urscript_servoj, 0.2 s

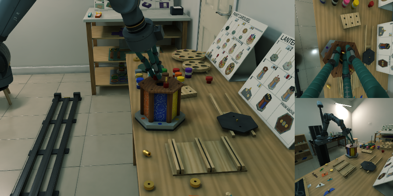R joints -10 -2 28 93 12 41 33, 696 203 991, 36 31 -88, 65 60 47, 20. Torso joints 731. Base. Camera 569 -766 1360, 9 90 -43, 100 -10 0
servoj([-0.1796, -0.0400, 0.4954, 1.6272, 0.2101, 0.7131, 0.5838])
rq_move(214)
set_torso([0.731])
set_base([0.000, 0.000, 0.0000])

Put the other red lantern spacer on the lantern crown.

servoj([-0.1780, -0.0423, 0.5034, 1.6372, 0.2251, 0.6932, 0.5784])
rq_move(222)
